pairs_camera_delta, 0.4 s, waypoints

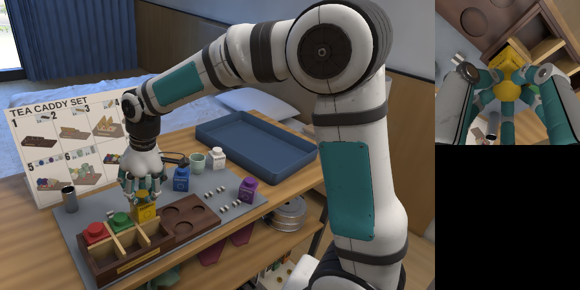R -191 124 759, -14 84 53, -85 18 -50, 28, tips 0 -21 146, 19 -6 145, 12 18 146, -14 19 146, -22 -7 146. Camera 651, 8 -86 -51

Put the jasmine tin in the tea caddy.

position x=-3 y=+33 z=+20 rotation rx=-0.1 ry=+1.1 rz=-0.2 grip=-14 thumb thumb_x=+0 thumb_y=+30 thumb_z=-21 index index_x=-36 index_y=+10 index_z=-28 middle middle_x=-23 middle_y=-33 middle_z=-32 ring ring_x=+25 ring_y=-34 ring_z=-33 little little_x=+40 little_y=+13 little_z=-32
